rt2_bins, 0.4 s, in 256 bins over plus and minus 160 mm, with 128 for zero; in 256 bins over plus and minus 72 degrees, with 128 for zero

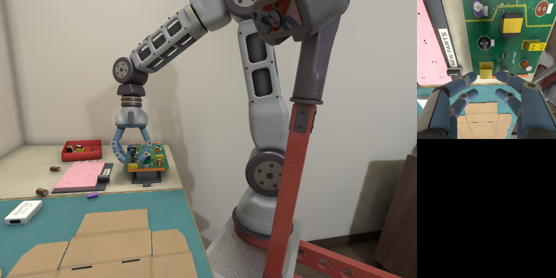R 706 122 880, -16 15 -98, -74 -68 2, 33, tips 18 -24 147, 18 24 146, -18 24 146, -18 -24 146. Base. Camera 224 591 1129, 43 -87 -26, -88 -46 8

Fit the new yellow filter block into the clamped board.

0 125 131 113 125 127 128 190 128 128 128 128 128 128 128 128 128 128 128 128 128 128 128
